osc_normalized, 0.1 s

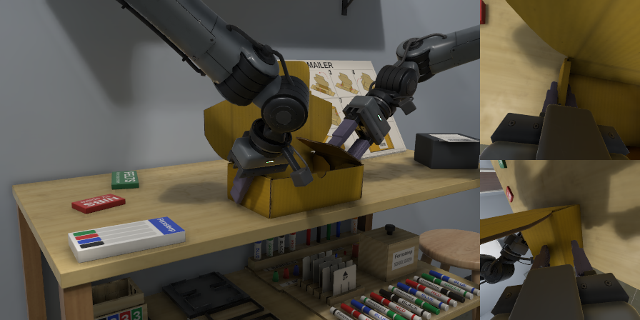R 323 -116 77, 0 74 -67, -1 -67 -74, 44. L 346 102 24, 57 0 -82, 0 -100 0, 13. Base. Camera -326 535 254, 83 -53 -21, -54 -84 0

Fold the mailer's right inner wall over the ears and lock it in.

[-0.002, 0.018, -0.005, -0.108, -0.002, -0.002, 0.05, 0.000, 0.000, 0.000, 0.000, 0.000, 0.000, 0.92, 0.000, 0.000, 0.000]
